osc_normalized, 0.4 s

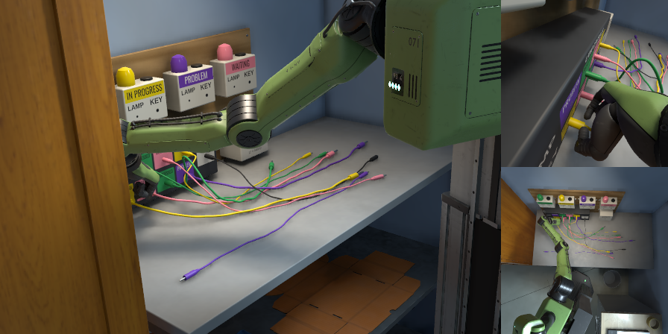R 459 -610 870, 29 -24 -93, -89 -42 -17, 8, tips 17 30 106, 18 61 108, 6 45 63, -10 43 56. Base. Camera 672 747 1455, -33 -87 -36, -92 38 -6

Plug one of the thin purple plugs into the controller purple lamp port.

[-0.031, 0.165, 0.134, -0.030, 0.021, -0.007, 0.72, 0.000, 0.003, 0.003, -0.003, 0.014, 0.002, 0.000, -0.007, 0.048, 0.000, -0.014, 0.040, 0.000, 0.000, 0.000]
